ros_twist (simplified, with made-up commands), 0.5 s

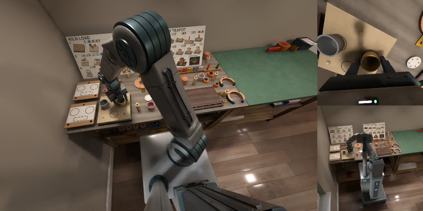R 410 316 907, 0 1 -100, 51 -86 -1, 61. Base. Camera -9 139 1493, 51 -9 -86, -17 -99 0

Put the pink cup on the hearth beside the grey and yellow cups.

twist: {linear: {x: -0.013, y: -0.053, z: 0.102}, angular: {x: 0.00, y: 0.00, z: 0.00}}
gripper: {position: 0.061}
cmd_vel: {linear: {x: 0.000, y: 0.000}, angular: {z: 0.000}}
